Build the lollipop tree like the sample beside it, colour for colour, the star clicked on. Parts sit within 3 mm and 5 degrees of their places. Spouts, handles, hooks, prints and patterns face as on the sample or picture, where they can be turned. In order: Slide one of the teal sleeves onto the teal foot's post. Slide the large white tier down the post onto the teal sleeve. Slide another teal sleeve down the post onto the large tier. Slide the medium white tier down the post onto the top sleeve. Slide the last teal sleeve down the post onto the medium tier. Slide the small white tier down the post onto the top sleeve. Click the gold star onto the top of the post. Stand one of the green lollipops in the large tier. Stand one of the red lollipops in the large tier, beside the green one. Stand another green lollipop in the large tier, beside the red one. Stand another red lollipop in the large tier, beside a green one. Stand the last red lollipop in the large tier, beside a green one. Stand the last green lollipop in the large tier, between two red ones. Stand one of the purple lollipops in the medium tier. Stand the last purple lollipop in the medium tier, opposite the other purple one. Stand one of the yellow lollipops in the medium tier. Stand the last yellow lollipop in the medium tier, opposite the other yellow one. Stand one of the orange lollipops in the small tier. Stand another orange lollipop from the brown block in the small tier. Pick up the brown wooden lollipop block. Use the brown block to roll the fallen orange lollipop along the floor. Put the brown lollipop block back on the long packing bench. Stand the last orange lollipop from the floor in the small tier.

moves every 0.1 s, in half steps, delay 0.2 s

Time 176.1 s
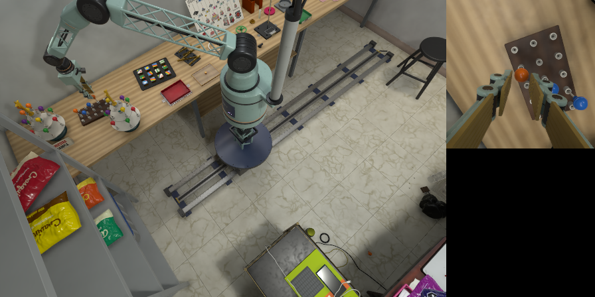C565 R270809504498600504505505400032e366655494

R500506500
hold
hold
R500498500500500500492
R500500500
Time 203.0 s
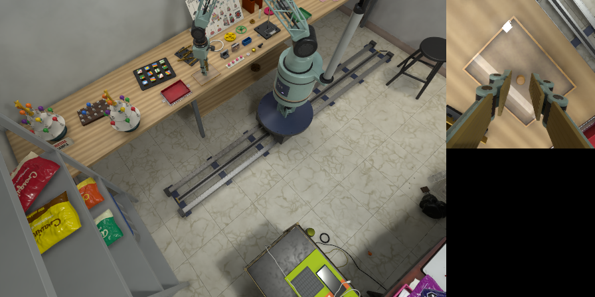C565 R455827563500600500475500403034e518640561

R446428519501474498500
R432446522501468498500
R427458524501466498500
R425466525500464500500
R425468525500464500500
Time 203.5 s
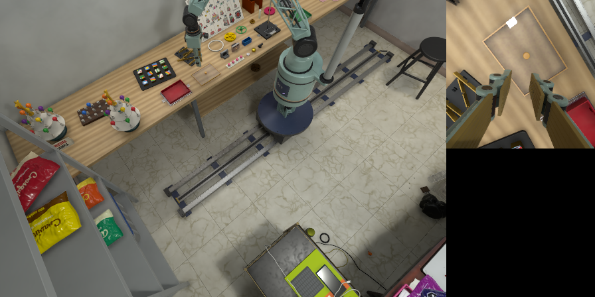C565 R445809566500600500492500400034e523636562

R425466525499464502500
R425468525499466502500
R427468524501466503500
R430470523501466503500
R441474521501472503500
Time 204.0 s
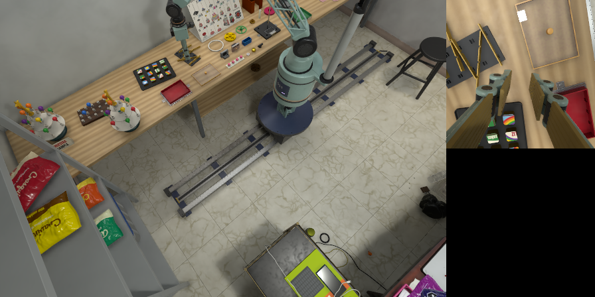C565 R423798574501600499528499404034e515643566

R451480518501478503500
R466488511501484503500
R478494507501490503500
R490498503
hold
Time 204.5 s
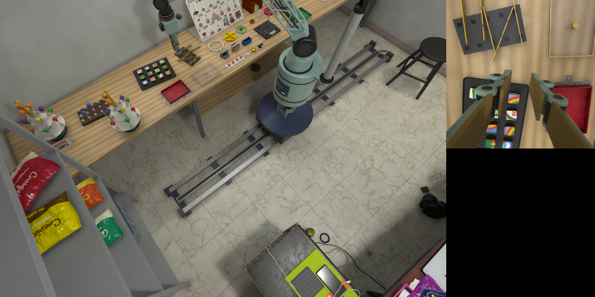C565 R410793578501600500548499412034e510647568

hold
hold
B501500500
B504500500
B511500500
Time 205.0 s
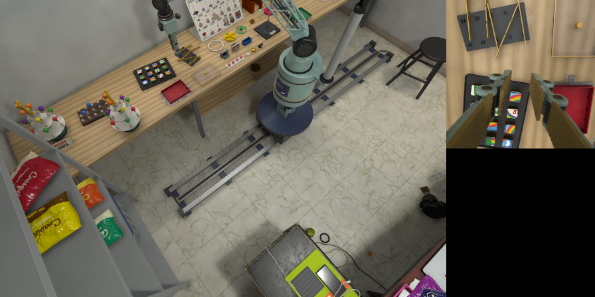C565 R410792578500600500548500412034e510647568

B519500500
R498500499 B527500500
B535500500
B541500500
B547500500
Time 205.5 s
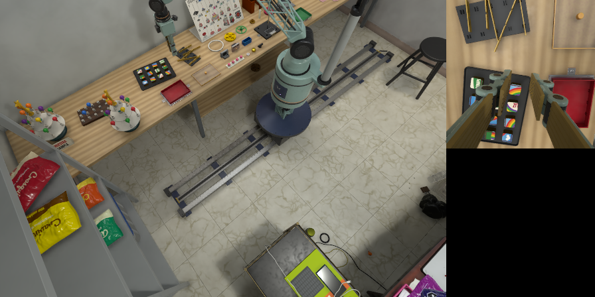C565 R402792573500600500548500412034e501646561

B553500500
B558500500
B562500500
B564500500
B566500500
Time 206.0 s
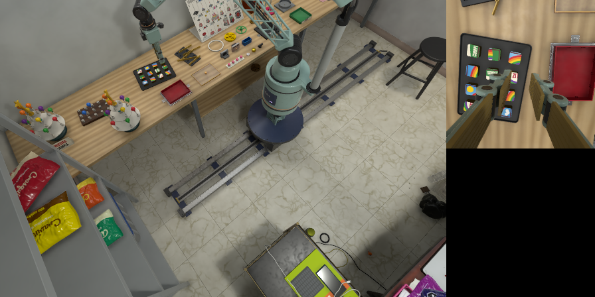C565 R380792556500600500548500412034e478646544

B568500500
B568500501
B568500501
B566500500
B563500500
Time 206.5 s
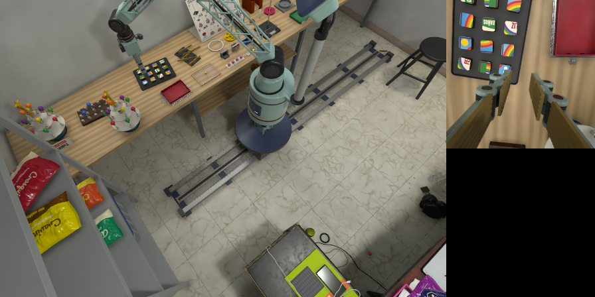C565 R351792534500600500548500413034e449647522

B559500500
B555500500
B550500500
B544500500
B538500500
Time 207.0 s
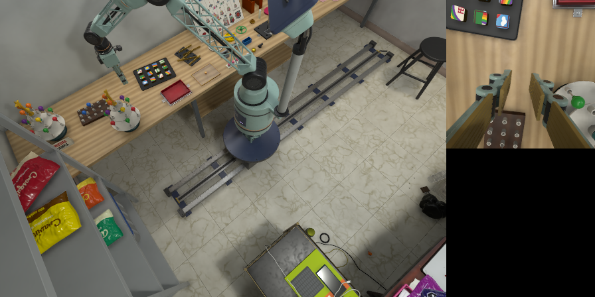C565 R328792517500600500548500412034e428647506

B531500500
B523500500
B515500500
B507500500
hold
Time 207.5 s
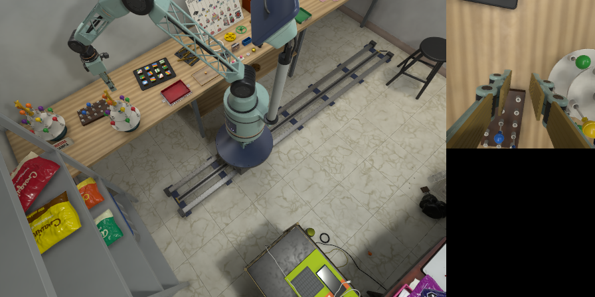C565 R313792505500600500548500412034e413647495

hold
R490510492500500500497
R476524485
R457548471
R445566465
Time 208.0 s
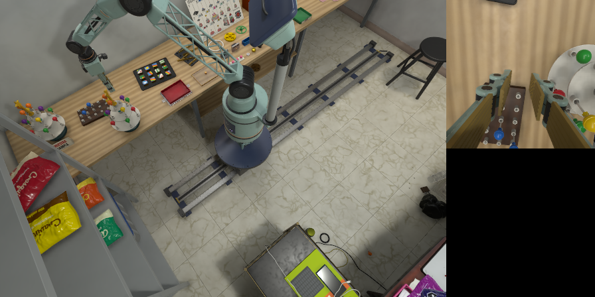C565 R310793503500600500548500412031e409649493

R436580459
R439582463
R452576469
R465566479
R481546487
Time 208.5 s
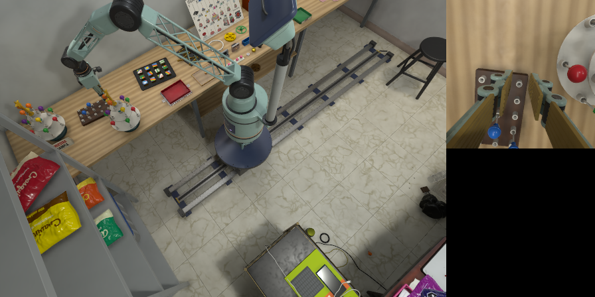C565 R295812494502600501548500412031e392666488

R491530495
R498512499
hold
hold
hold
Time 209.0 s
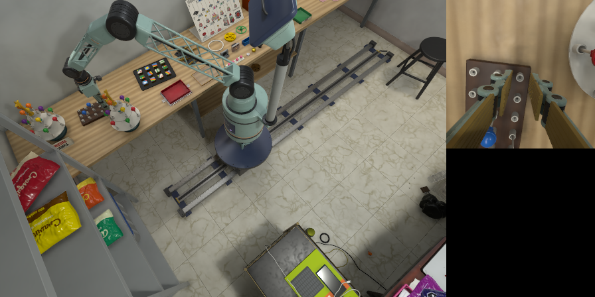C565 R292822492501600501548500413031e388670488

R500510500500500500496
R500520500
R500528500
R500528500
R500524500
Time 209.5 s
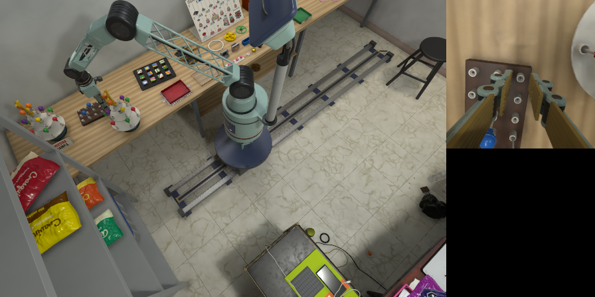C565 R292823492500600500548500413031e388671488

R500516500
hold
hold
R500500500500500500482
hold
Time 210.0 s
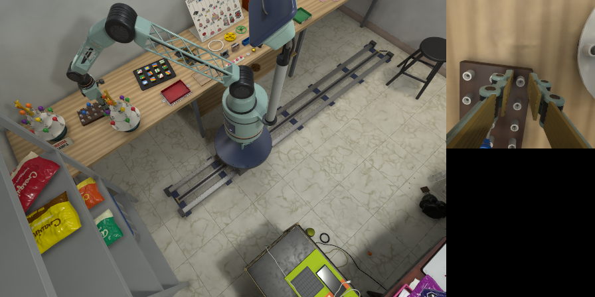C565 R292829492500600500548500413027e386673488

hold
hold
hold
hold
hold
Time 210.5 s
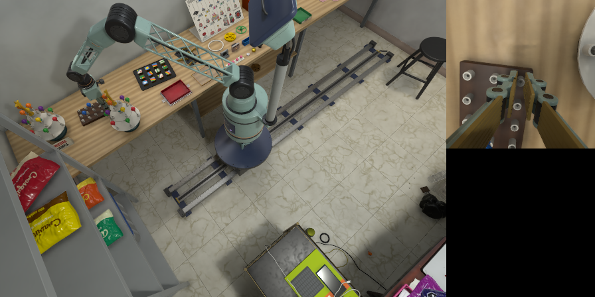C565 R292829492501600500549500413013e386673488

hold
R500498500
R500496500
R500494500
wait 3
R497498508500496500500
R494498517500492500500
R492500523499488502500
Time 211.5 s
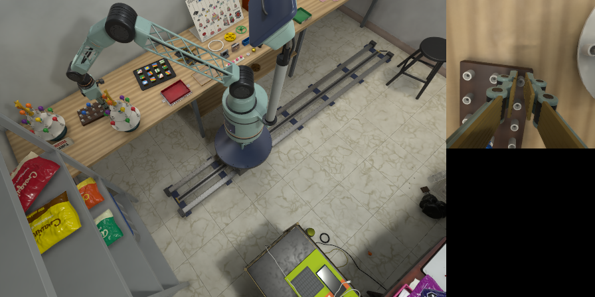C565 R292828492501600501550500413013e386673488

R491500524499486502500
R491498520500488500500
R493498514500492500500
R495502509502496501500
R499504504502498501519
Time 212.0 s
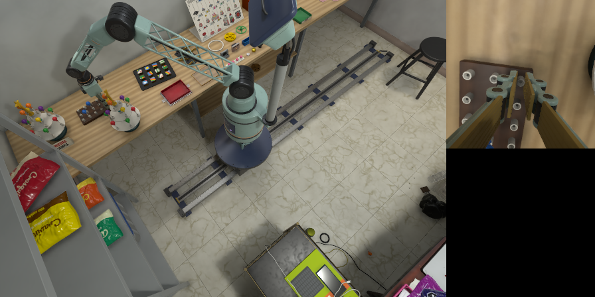C565 R289828497501600500559499419013e385675491

hold
hold
hold
hold
hold
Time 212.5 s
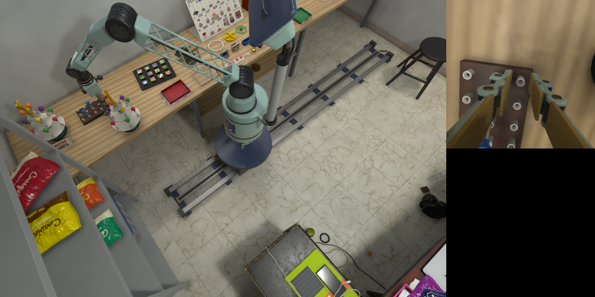C565 R289829498500600501559500420032e385675491

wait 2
R500480500
R500462500498502499500
R500462500492512497500
R500480500486524493500
R500488500482530491500
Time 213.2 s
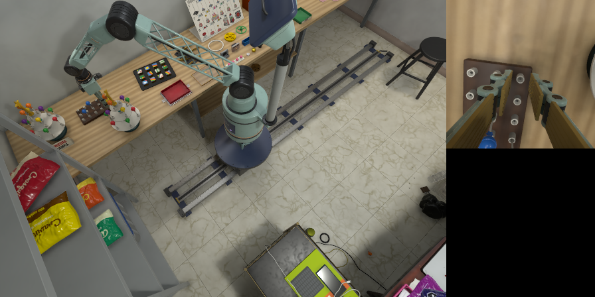C565 R289823498501600499556498417032e386673492

R500488500480532491500
R500488500480532491500
R499490502478532490500
R500488500478532490500
R500490504479532488500
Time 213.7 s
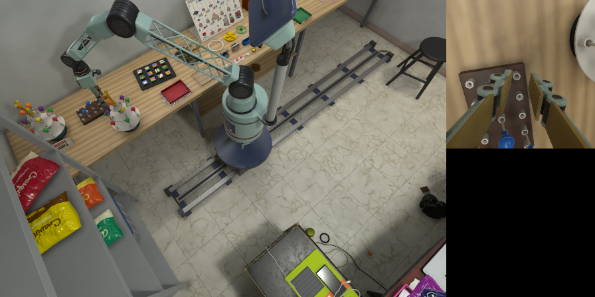C565 R289819498506598481529480407032e385676500

R499490502481532489500
R499490504481532489500
R499490502481532489500
R499492504481534489500
R499492504481534489500
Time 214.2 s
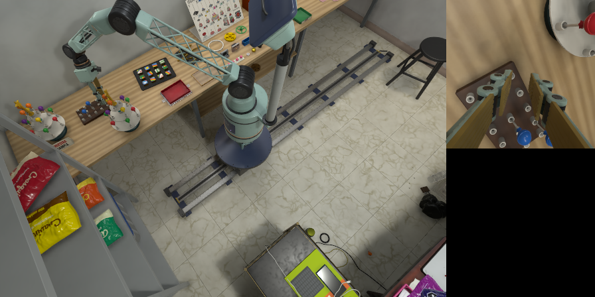C565 R289816498508593463498463407032e383680509

R500492506479532488540
R498492506481532489540
R498494506481532489540
R500494506481532489540
R498496510481532489540
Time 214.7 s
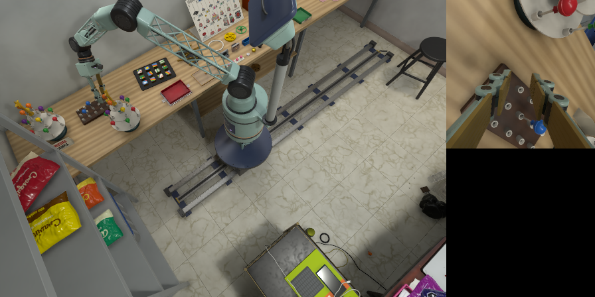C565 R289814499504585447466451420049e384683518

R499494508481532489540
R498498510481532489540
R498498512481532489540
R496498511481532487540
R498500512481530487540
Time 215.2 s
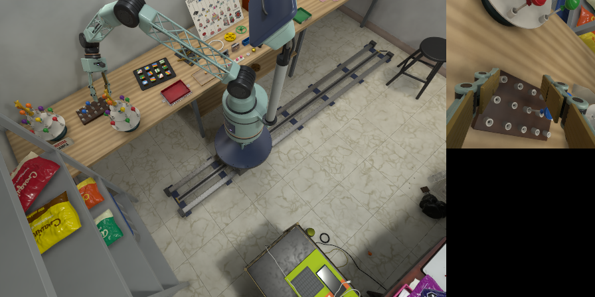C565 R288813502494575434439445443088e386684527

R496502511481530489540
R498502512481532489534
R498502512481532487500
R497504509481532487500
R497506509481530489500
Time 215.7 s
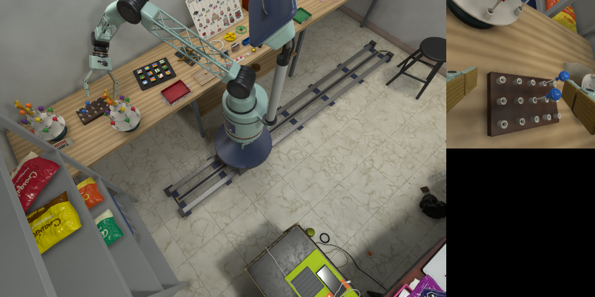C565 R287814505482564425420446474150e388685534

R499506508481530489500
R498506506481532489500
R498506506481532487500
R500508506481530487500
R498508506481530489500
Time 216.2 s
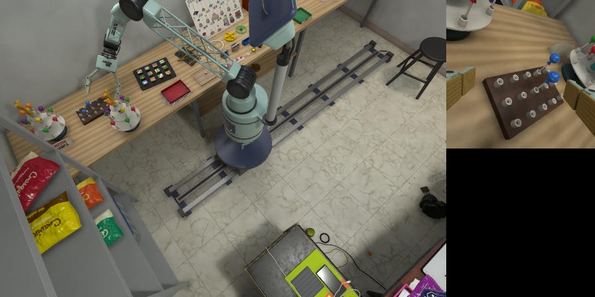C565 R287815507466553422411455508150e390685539

R499508504481530489500
R499510504481530489500
R499510504481530489500
R499510504481532489500
R499510504481532489500
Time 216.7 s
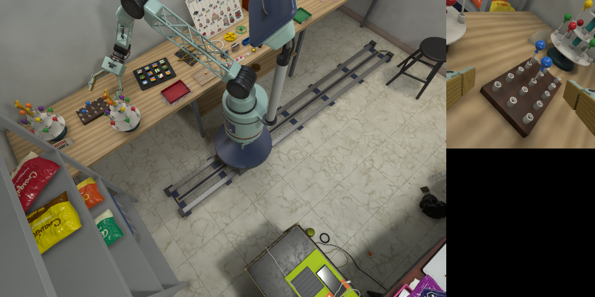C565 R286818508450544425414469540150e391685542

R499512502483530489500
R499512502483530489500
R499512502481530489500
R499512502480530491500
R500512500484526492500
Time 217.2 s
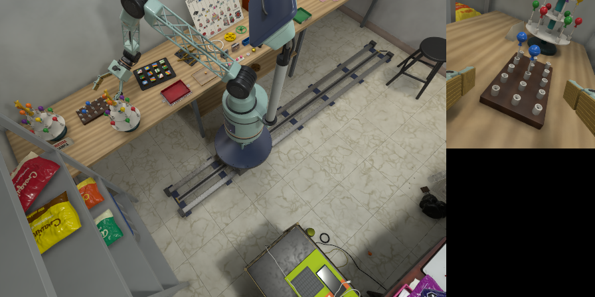C565 R286820509435538434425486565150e391684541

R500508500488520493500
R500506500491514497500
R500506500494510498500
hold
hold
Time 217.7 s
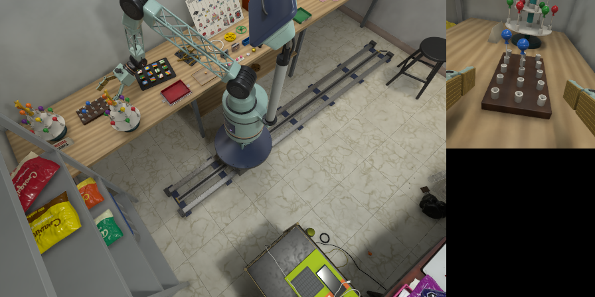C565 R286823509425534444440500580150e390685539

hold
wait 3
R498500499
hold
hold
hold
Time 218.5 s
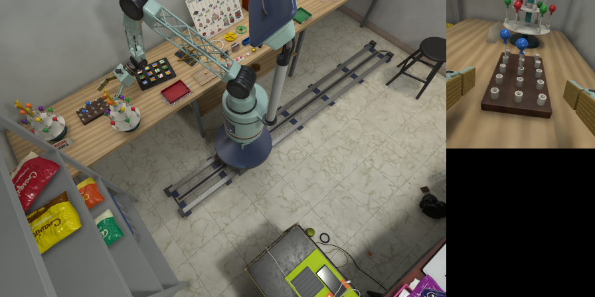C565 R286823509425534444440500580150e390685539

R497508497498502499493
R492520493
R486532491
R485538490
R489540494
R495534496
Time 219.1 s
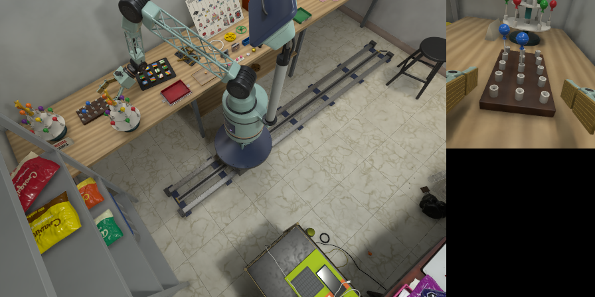C565 R283829507424534444441501581143e386690538

R500524500
R500516500
R500508500
hold
hold
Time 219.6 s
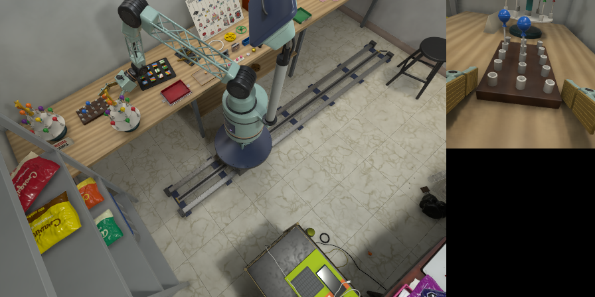C565 R282835507424534444441500581143e383695539

R500500500501500498472
hold
hold
hold
R500500500
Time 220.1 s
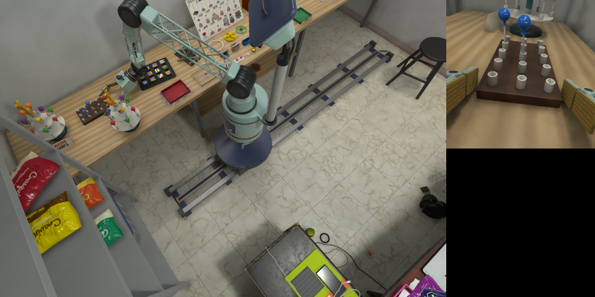C565 R282835507424535444441501581132e383695538

hold
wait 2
R500492500
R500482500
R500470500
R500468500499500502500
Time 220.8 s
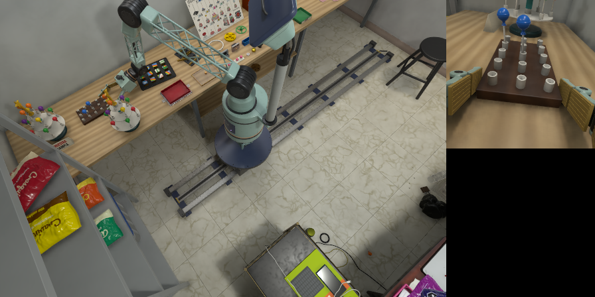C565 R282835507424535444441501581131e383694538

R500472500
R500478500
R500486500496500505500
hold
hold
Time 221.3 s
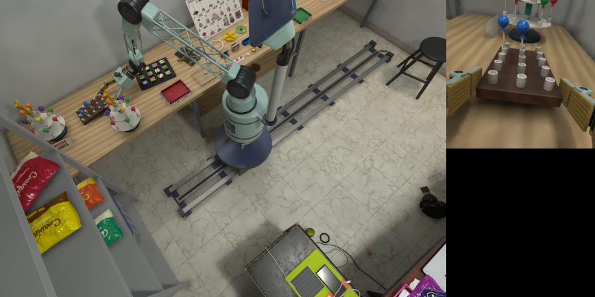C565 R282828507425536445441500581131e387688537

hold
R498484499
R496470499
R496458499
R494456498
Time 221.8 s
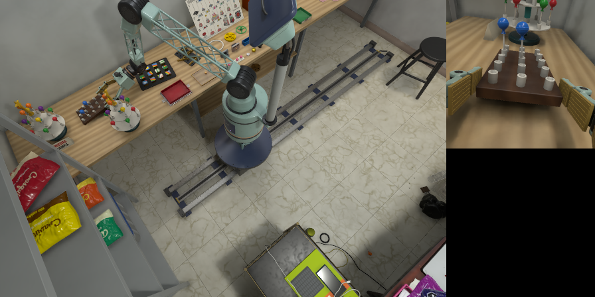C565 R282826507424534444441501581131e387687537

R492454497
R491454497
R491454497
R489454496
R488456493
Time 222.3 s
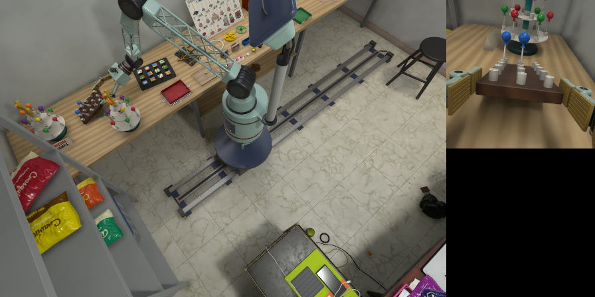C565 R280816506424535444441501581131e391680534

R486456493
R486456493
R486456493
R484454492
R484454492
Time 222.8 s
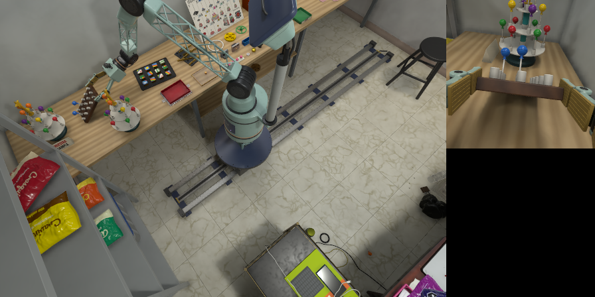C565 R277803504424535444441501581131e396671529

R486456493
R488456493
R489454496
R489454496
R489454496
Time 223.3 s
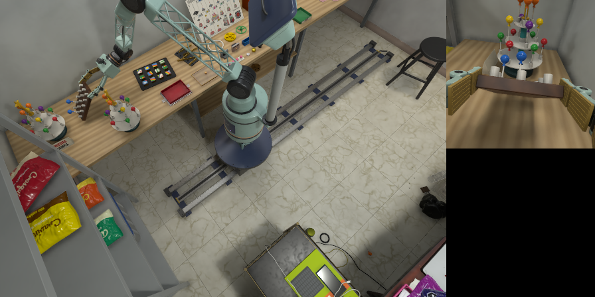C565 R273792502424535444441501581131e400665525

R491456497
R492464497
R494470498
R496484499
hold
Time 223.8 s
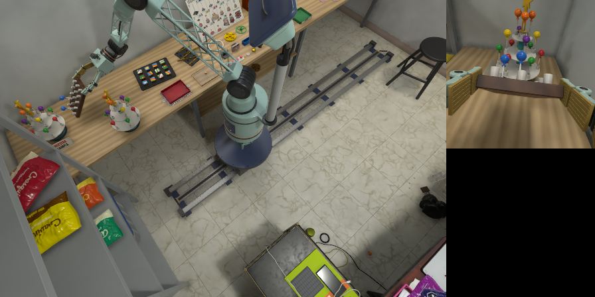C565 R270781501424535444441501581131e404660523

hold
R500498500
R500494500
R503482503500500500500
R505464504503500497500
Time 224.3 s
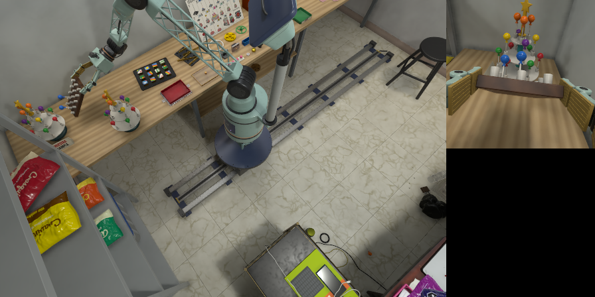C565 R270780501424534444441501581131e404660523

R509442505505500493500
R511428506507500492500
R514422509507500492500
R512422509507500492500
R514422507507500494500
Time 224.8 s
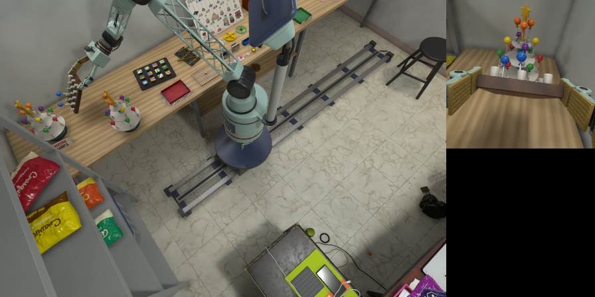C565 R272768502427542446441501580131e415649519

R517422506506500496500
R522422504506500496500
R527422502504500495500
R532422499504500495500
R539424499503500497500
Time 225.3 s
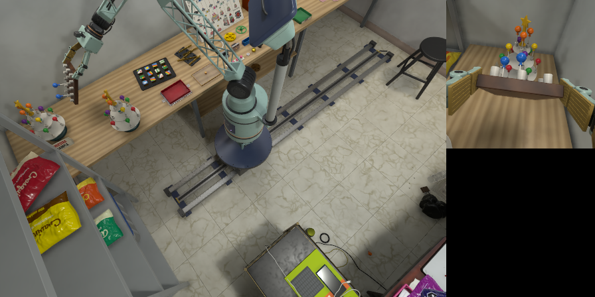C565 R276747504431552449440500580131e429638514

R544428497503498499500
R551428495501498498500
R554432492
R562434489500500500500
R564438488
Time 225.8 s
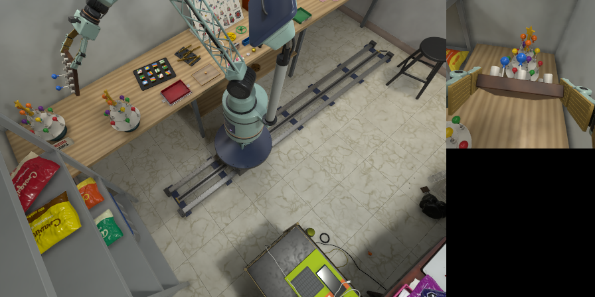C565 R286730504434557450440500580131e442629510

R567440486
R566442488
R568440489
R569440487
R567440486
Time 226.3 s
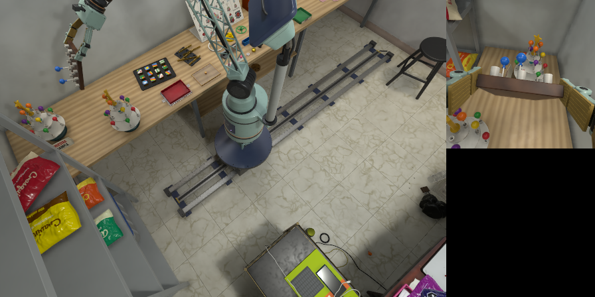C565 R305712500434557451441500580131e465618502

R561446486
R554450488
R538464490
R525478496
hold
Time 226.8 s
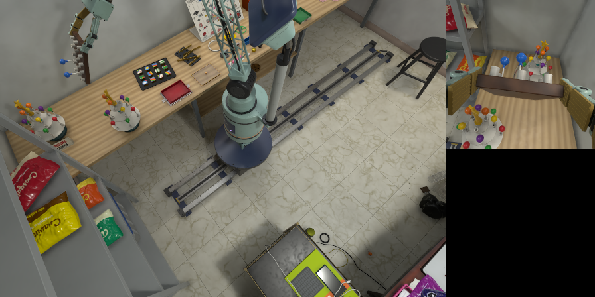C565 R322698497434557451440500580131e482613496

R503496499
hold
hold
hold
B494500500
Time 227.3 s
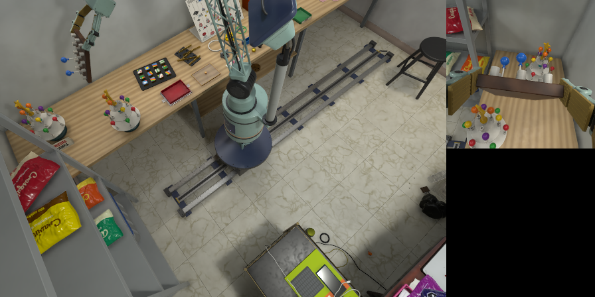C565 R323696497434557451440500580131e483613496

B483500500
R503496503 B470500500
B459500500
B450500500
B443500500
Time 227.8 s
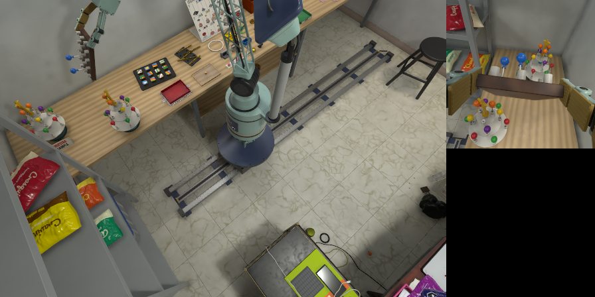C565 R332697503434557451440500580131e492613503

B440500500
B439500500
B441500500
B446500500
B453500500
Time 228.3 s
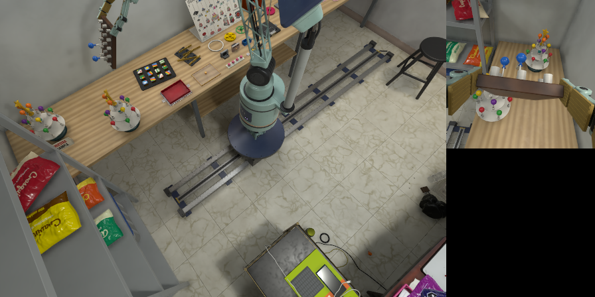C565 R358697522434557451440500580131e517613522

B462500500
B474500500
B487500500
B496500501
B500500506
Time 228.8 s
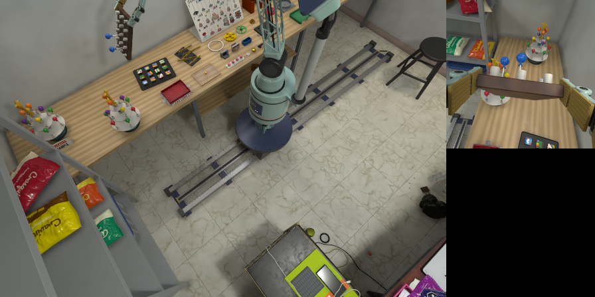C565 R372696533434557451440500580131e532613533

B501500513
B500500520
B500500527
B499500534
B500500540
